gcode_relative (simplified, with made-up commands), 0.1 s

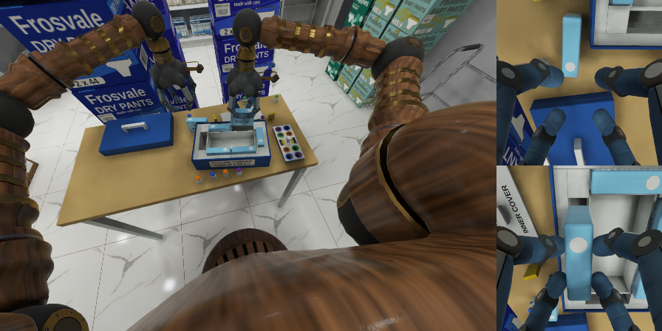R 620 -202 186, 2 7 -100, -46 89 5, 44, tips 0 -33 178, 31 0 179, 0 31 178, -31 0 179. L 751 24 189, 0 0 -100, -88 -47 0, 54, tips 0 37 179, 37 0 179, 0 -37 179, -37 0 179. Base. Camera 101 -26 672, 47 -18 -87, -36 -93 0

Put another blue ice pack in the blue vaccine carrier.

T1 G91 G1 X0.1 Y-0.3 Z-3.3 A0.0 B0.0 C0.0 S29.4
